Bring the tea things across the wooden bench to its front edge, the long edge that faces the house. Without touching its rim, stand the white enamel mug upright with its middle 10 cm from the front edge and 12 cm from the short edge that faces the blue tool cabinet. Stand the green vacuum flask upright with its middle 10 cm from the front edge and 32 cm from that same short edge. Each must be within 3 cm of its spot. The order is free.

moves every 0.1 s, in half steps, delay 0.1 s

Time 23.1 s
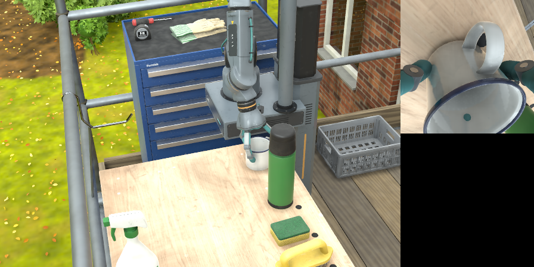C534 R536764609519594472553466423078t500451646i540523647m459523647e526640671

Rt500507499i490495498m510494498
Rt500502500i497498500m503498500
Rt500499500i501501500m499501500
Rt500497500i503502500m498502500
Rt500495500i504503500m496503500
Rt500489500i512507500m488507500
Rt500492500i510506500m490506500
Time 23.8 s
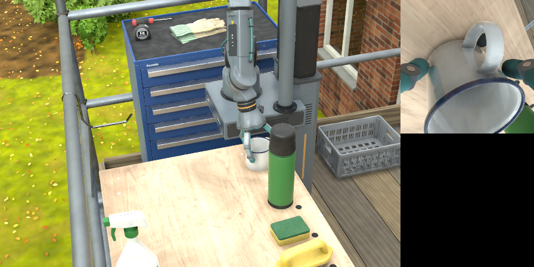C534 R536764609519594472553466423092t500444646i546526647m454526647e526640671

Rm494504500
hold
hold
R499496502t500497500i502502500m497501500
R499486504
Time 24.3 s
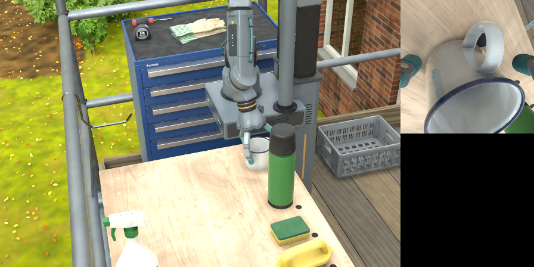C534 R536764609519594472553466423105t500439646i553530647m448530647e526640671

R498472506t500496500i503502500m496502500
R495446509t500492500i508504500m493504500
R491422511t500496500i505502500m496503500
R488400514497500497500t500491500i508505499m492505499
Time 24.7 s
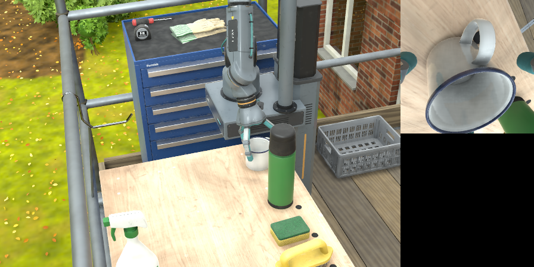C534 R535757610520594472553466423120t500432647i559534647m441534647e526637677

R489388517t500496500i503502499m497502499
R487378518495500496500t500494500i505503500m495503500
R487376518493500496500m497502500
R487382518493500496500t500498500
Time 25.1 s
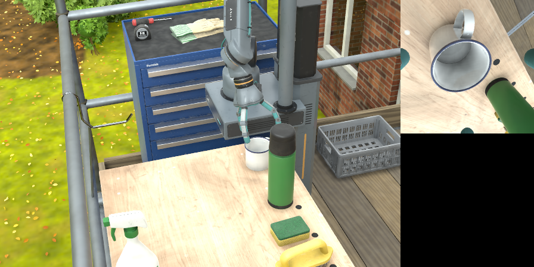C534 R534739612521593469553463424133t500425647i564537647m436537647e526631693

R489394517
R492418512497500497500
R494442508497500497500
R496468505
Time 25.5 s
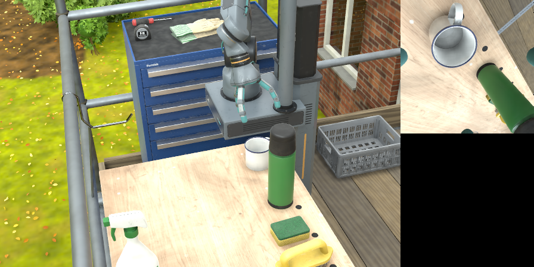C534 R532725614523592467552460425134t500425646i565538647m435538647e527629703

R497484503
hold
hold
hold
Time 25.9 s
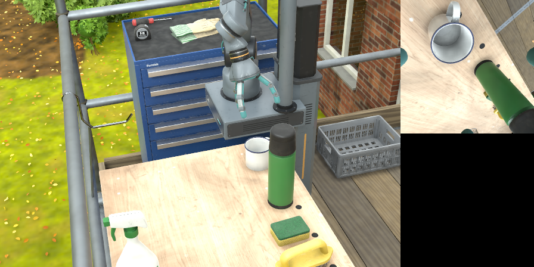C534 R532723614523591466552459425134t500425646i565538647m435538647e527629705

hold
hold
hold
hold
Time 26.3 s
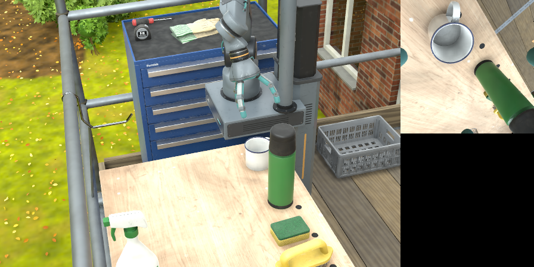C534 R532723614523591466552459425134t500425646i565538647m435538647e527629705

hold
hold
hold
hold
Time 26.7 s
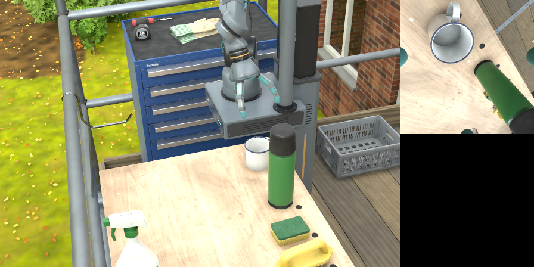C534 R532723614523591466552459425134t500425646i565538647m435538647e527629705

done
